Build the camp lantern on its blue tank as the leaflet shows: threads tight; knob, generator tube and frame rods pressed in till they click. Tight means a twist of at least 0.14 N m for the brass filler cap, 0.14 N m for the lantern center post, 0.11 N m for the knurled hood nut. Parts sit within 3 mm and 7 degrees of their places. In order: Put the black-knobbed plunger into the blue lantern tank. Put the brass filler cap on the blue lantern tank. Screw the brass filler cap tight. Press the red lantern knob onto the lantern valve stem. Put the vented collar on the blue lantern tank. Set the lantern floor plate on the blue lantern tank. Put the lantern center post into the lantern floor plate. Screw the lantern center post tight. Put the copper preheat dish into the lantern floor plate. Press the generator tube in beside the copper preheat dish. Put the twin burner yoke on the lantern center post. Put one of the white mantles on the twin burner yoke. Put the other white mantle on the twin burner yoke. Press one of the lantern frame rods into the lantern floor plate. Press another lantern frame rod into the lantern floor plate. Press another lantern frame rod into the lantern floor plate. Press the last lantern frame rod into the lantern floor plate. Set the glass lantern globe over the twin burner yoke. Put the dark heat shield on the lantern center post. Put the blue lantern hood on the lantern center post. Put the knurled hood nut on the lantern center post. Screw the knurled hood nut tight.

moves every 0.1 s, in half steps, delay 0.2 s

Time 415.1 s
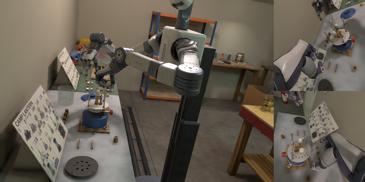C520 R446606591519598491455500411051t515502625i515590626m507544574r490540566l479539559e488596677 L475604525500600499580500440006t518468606i518438608m507457574r490460566l478461560e553558453

R503518486t500514500i500489500
R503518486t500511500i500489500
R503516486t500509500i500488500
R501510492t500509500i500487500
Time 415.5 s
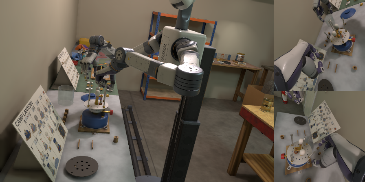C520 R447610588519598491455500411030t515516625i515577626m507544574r490540566l479539559e489598675 L475604525500600499580500440006t518468606i518438608m507457574r490460566l478461560e553558453

Rt500510500i500494500
R500500500t500506500i500496500
Rt500504499i500493499m500500499r500500499
R500502500t500503500i500497500m499500500r499500500
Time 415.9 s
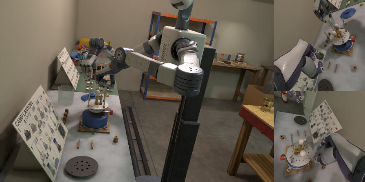C520 R447611586519598491455500411013t515527625i515565626m507544574r490540566l479539559e489598674 L475604525500600499580500440006t518468606i518438608m507457574r490460566l478461560e553558453

R500514500t500504499i500495499m500500499r500500499
R500524500t500502500i500502500m500500501r500500501
R500520500
Ri500502500
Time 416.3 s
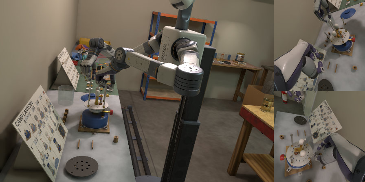C520 R447613586519598491455500411006t515531624i516560625m506544574r490540566l479539559e490599675 L475604525500600499580500440006t518468606i518438608m507457574r490460566l478461560e553558453

hold
Rm500500499
Rt500505500i500496500
hold
Rt500505500
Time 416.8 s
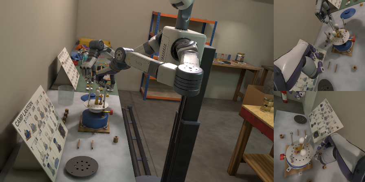C520 R447615586519598491455500411006t515532624i516561625m507544574r490540566l479539559e490600675 L475604525500600499580500440006t518468606i518438608m507457574r490460566l478461560e553558453

Rt500505500i501496500
Rt500504500i501496500
Rt500504500
Rt500501500i500498500
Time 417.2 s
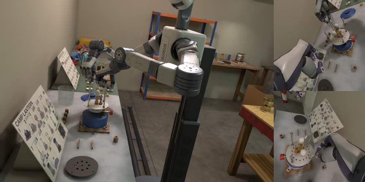C520 R447615586519598491455500411000t515538625i516556625m507544574r490540566l479539559e490599675 L475604525500600499580500440006t518468606i518438608m507457574r490460566l478461560e553558453

Rt500504498i500496498r500500499
R500502500m500500497r500500497l500501498
R500508500t500506498i500495498
R500514500i501496499m500500497r500500497l501500497
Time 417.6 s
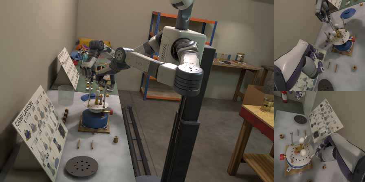C520 R447615586519598491455500411000t515539624i516555625m507544573r490540565l479539559e490600675 L475604525500600499580500440006t518468606i518438608m507457574r490460566l478461560e553558453

R500520500i501495499m500500497r500500497l501500498
R502528501501500498500t501506499i501494499m500500497r500500497l500500498
Rt501507498i501493498m500500497r500500497l500501498
R499524502m500500497r500501498l500501498
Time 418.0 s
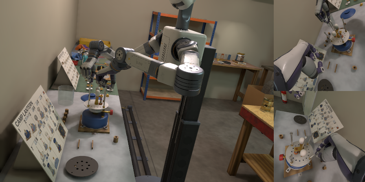C520 R447616586518598490455499411000t515539624i517554625m507544569r490540562l479539556e491600675 L475603525500600499580500440006t518468606i518438608m507457574r490460566l478461560e553557453

R499514502t500508498r500501498
R499502502r500501499
R500492500r500501499
R500484500
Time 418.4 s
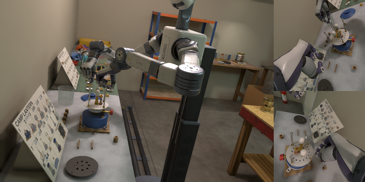C520 R447615586519598490455500411000t515539624i517554625m507544566r490541559l479540554e491600675 L475604525500600499580500440006t518468606i518438608m507457574r490460566l478461560e553558453

R500484500t501509497i501493498
Rt501510496i501492497m500500499r499501499l500501499
R500498500t500505498i500497499
Rt501506498i501495498
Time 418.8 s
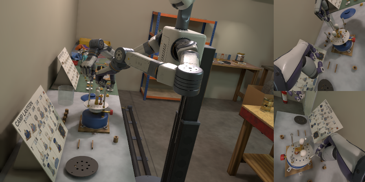C520 R447613586519598490455500411000t515543624i517551624m507544566r490542559l479541553e490599675 L475603525500600499580500440006t518468606i518438608m507457574r490460566l478461560e553558453

R498498499t501507498i501494498m500500499r500500499l500500499
R500482500t501508497i501493497m500501498r500501498
R500466500l500500499
R500470500
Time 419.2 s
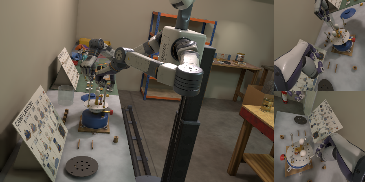C520 R447612586519598490455500411000t514542624i517552625m507544565r490542557l478541552e489598674 L475604525500600499580500440006t518468606i518438608m507457574r490460566l478461560e553558453

Rt502505499i501496499m500500498r500501498l500501498
Rt501502499i500499500m500499500r500500501l501500500
Rm500499502r500499502l501499502
Rt501502499i500499500r500499502l501499502
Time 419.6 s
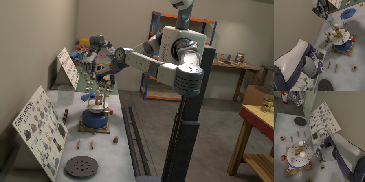C520 R447608586519598490455500411000t514542624i517553625m507545563r490543556l478542551e488597674 L475604525500600499580500440006t518468606i518438608m507457574r490460566l478461560e553558453

Rt501493502i499511502m499500507r500499502
Rt499471504i499537501m498508527r500498514l501497505
Rt500441495i499563490m497540547r498517546l501500528
Rt500436485i501566480m499575539r494560554l497529550
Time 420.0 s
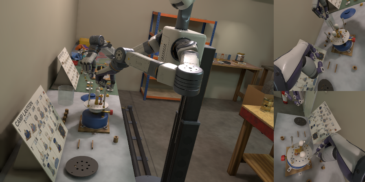C520 R447608586519598490455500411007t515533626i516565627m505544574r490541561l479540554e488597674 L475604525500600499580500440006t518468606i518438608m507457574r490460566l478461560e553558453

Rt500453481i503542482m501575515r494586532l491574535
Rt498474485m499549496r500575501l489583504
Rt500490492i503504497l494557481
Rt501495496i501503498m499507497r503512493l499521484
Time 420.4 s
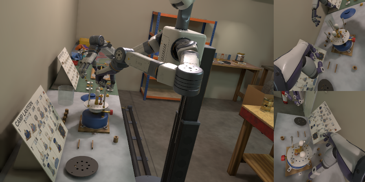C520 R447608586519598490455500411096t514468610i520627610m505624611r485619611l471603601e488597674 L475604525500600499580500440006t518468606i518438608m507457574r490460566l478461560e553558453

R499502504t501502502i501494505m499497504r501495504l503497503
R487510515501502503500t501511508i501492506r500495505l503495505
R472522533501506503500i500492506r500495504
R452536554503510505500t500504503i500495503m500494504r500495504l500498502
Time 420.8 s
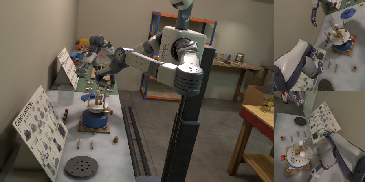C520 R446609587518598491455500411096t515467611i521624613m504626612r488626609l471619591e488597675 L475604525500600499580500440006t518468606i518438608m507457574r490460566l478461560e553558453

R439546570504512508500i500497502m500495504r500495504
R432552578504514508500t500499499
R428552581504514508500t500501500
R426554583506514508500t500500499i500499501m500499501
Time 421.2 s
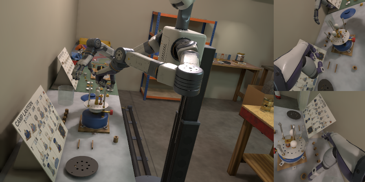C520 R434617600514599491448500415096t515472614i521619616m504620617r488621613l471616593e492597681 L475604525500600499580500440006t518468606i518438608m507457574r490460566l478461560e553558453

R427554581506514508500t500503502i500497502m500498501
R428554581506516508500t500501501i500500499m500499500
R428554581506516508500i500501499m500500499
R428554581508514509500
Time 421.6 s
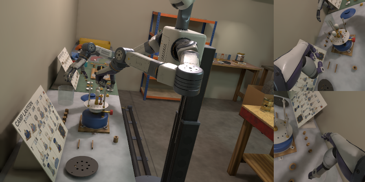C520 R419629618508599494439500421096t515475615i521617617m504619618r488620614l471616593e494597686 L475604525500600499580500440006t518468606i518438608m507457574r490460566l478461560e553558453

R426554583508514509500m500501500
R430552576506514508500
R440550566506512506500
R461548542505508504500
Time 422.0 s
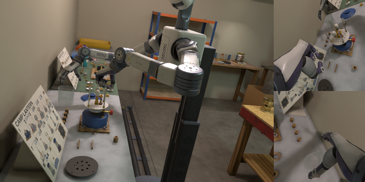C520 R404640635502600498431500428096t515475616i521619616m504620617r488620614l471616593e493596685 L475604525500600499580500440006t518468606i518438608m507457574r490460566l478461560e553558453

R480542521503504503500
R494524504
R500508500
hold
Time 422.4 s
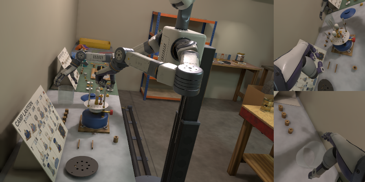C520 R398648641501600500428500430096t515475616i521619616m504620618r488620614l471616593e491596682 L475604525500600499580500440006t518468606i518438608m507457574r490460566l478461560e553558453

hold
R501516498
R501532498
R503538499
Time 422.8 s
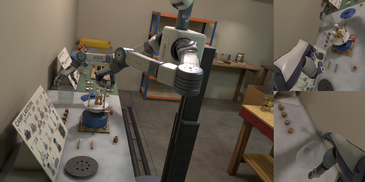C520 R398649641500600500428500430096t515475616i521619616m504620618r488620614l471616593e492597682 L475604525500600499580500440006t518468606i518438608m507457574r490460566l478461560e553558453

R502530501
R500518500
hold
R500500500
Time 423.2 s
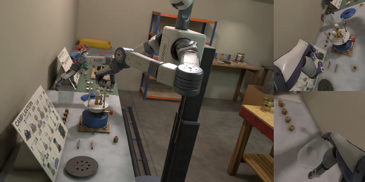C520 R398656641501600500428500430096t515475616i521619616m504620618r488620614l471616593e492598680 L475604525500600499580500440006t518468606i518438608m507457574r490460566l478461560e553558453

hold
Rt500502501i500495503m500494503r500494504l500495504
Rt500505503
Ri500496503m500495503r500494504l500495504
Ri500497503m500496503r500494503l500491506
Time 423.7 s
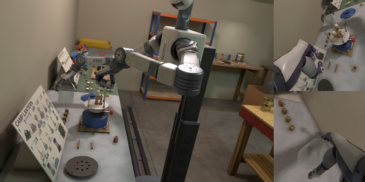C520 R398656641500600500428500430096t515477617i521615618m504615620r488616617l472611598e492598680 L475604525500600499580500440006t518468606i518438608m507457574r490460566l478461560e553558453

Ri500496503m500496503r500494503l500492505
Rt500502501i500494504m500495503r500494503
Rt500502502i500492504m500495503r500495502l500496502
Rt500504503i500495502m500495502r500495501l500495502
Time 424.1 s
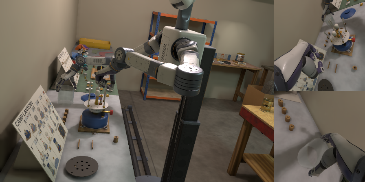C520 R398656641500600500428500430096t515481619i521611622m504610623r488609620l472600605e492598680 L475604525500600499580500440006t518468606i518438608m507457574r490460566l478461560e553558453

Rt500505503i500497501m500495501r500496501l500495502
Rt500502500i500499500m500495500r500494500l500495502
Rm500495500r500495500l499494501
Rt500505502i500497501m500499500l499501500
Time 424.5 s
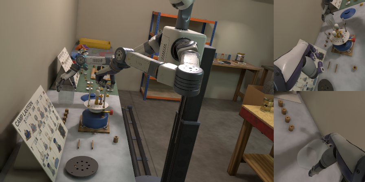C520 R398655640500600500428500430096t515480620i521609623m504605625r488603622l473591609e492598680 L475604525500600499580500440006t518468606i518438608m507457574r490460566l478461560e553558453

Rt500515505i500494502m500499500l499511495
Rt499517506i500494502m500499501l500512495
R502500501t500516505l500508496
R501480498r500498500
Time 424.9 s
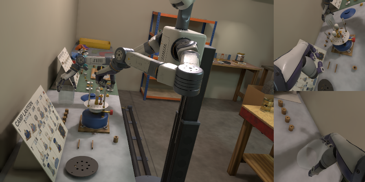C520 R398655641500600500428500430096t515481620i521608623m504604625r488600621l473596607e492598680 L475604525500600499580500440006t518468606i518438608m507457574r490460566l478461560e553558453

R504454495500496500500
R515420480500488500500t500512504m500496500r500497501
R535396465500480500500t499513504
R548388451500474500500t499515505i499495502e498474531
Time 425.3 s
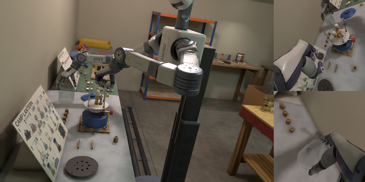C520 R400647639500600500431500428096t515482621i522607624m504604626r488600621l473596606e492597683 L474604525500600499580499440006t518468606i518438608m507457574r490460566l478461560e553558453

R553388448500470500500
R553390444498466499500
R553390444499466497500
R553390444499468497500t499517505i500493503m501494501
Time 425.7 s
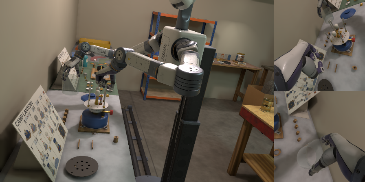C520 R410624629500600500447500415096t515483621i521607624m504605625r487601622l473596606e491592688 L475604525500600499580500440006t518468606i518438608m507457574r490460566l478461560e553558453

R552390446500468500500
R554388444498466499500t499519505i499491503
R554390444499466497500
R553388442499468497500
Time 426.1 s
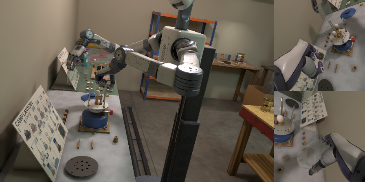C520 R421602618500600500469500405096t515483621i522607624m504605625r487601622l473596606e486585686 L475604525500600499580500440006t518468606i518438608m507457574r490460566l478461560e553558453

R556392441500468500500t499521505i499491503m500493501r501496501
R562404434500466500500
R572418425501464498500t499523505i499490503m500492500
R580442417501464498500t499524505i499489503
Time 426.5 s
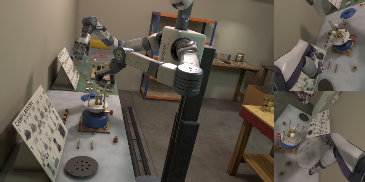C520 R433581605500600500492500400096t515483621i521607624m504604626r488601622l473596606e478577678 L475604525500600499580499440006t518468606i518438608m507457574r490460566l478461560e553558453

R587464411500464500500t499525505
R589486410498466499500t499526505i499488503m500491501
R584504414498470499500
R567534434501478498500
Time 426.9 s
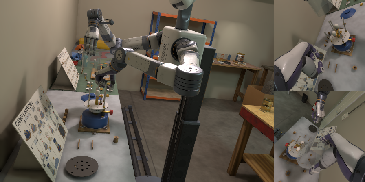C520 R450572587500600500518500402096t515485622i521606624m504605625r487601622l473597606e473575666 L475604525500600499580499440006t518468606i518438608m507457574r490460566l478461560e553558453

R547558455501484498500
R522564478m501489501r501495501
R506552494
R499530502
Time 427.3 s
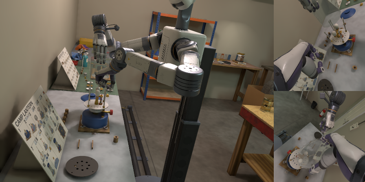C520 R461582576500600501530501404096t515485622i521606624m504605625r487602622l473597606e474581660 L475604525500600499580500440006t518468606i518438608m507457574r490460566l478461560e553558453

hold
hold
hold
hold
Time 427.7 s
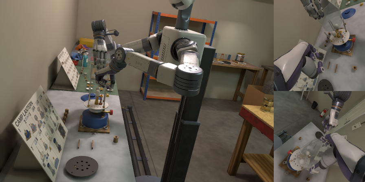C520 R461586577501600500529500404096t515485622i521606624m504605625r488602622l473597606e476583660 L475604525500600499580500440006t518468606i518438608m507457574r490460566l478461560e553558453

R502504501498500506500
R504510501496500511500
Rt498524505m500489501
R502502501
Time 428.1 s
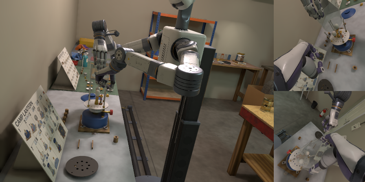C520 R461587577497600499529500404096t515485622i521606624m504605625r488602622l473597606e476584662 L475604525500600499580500440006t518468606i518438608m507457574r490460566l478461560e553558453

R501502498
R499508497
R500510500
R500508500
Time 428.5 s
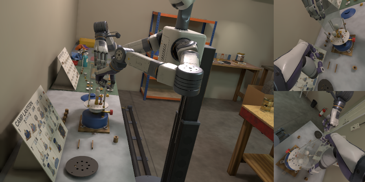C520 R461588576496600499529500404096t514484622i521606624m504605625r488601622l473597606e477585662 L475604525500600499580500440006t518468606i518438608m507457574r490460566l478461560e553558453

hold
R500500500
hold
hold
R501498503
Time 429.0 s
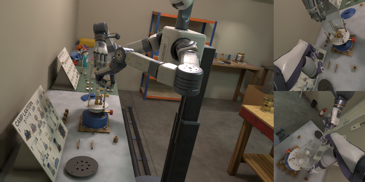C520 R461590576496600499529500404096t514484622i521606624m504605625r488601622l473598606e477586662 L475604525500600499580500440006t518468606i518438608m507457574r490460566l478461560e553558453

R501500503
R501502503
R500506500
R500508500
R500508500
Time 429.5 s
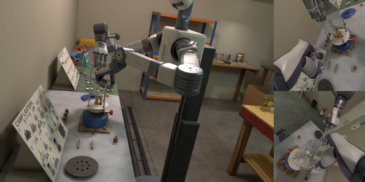C520 R461590577496600499529500404096t514484622i521606624m504605625r488601622l473598606e477586663 L475604525500600499580500440006t518468606i518438608m507457574r490460566l478461560e553558453

hold
hold
hold
R500518500
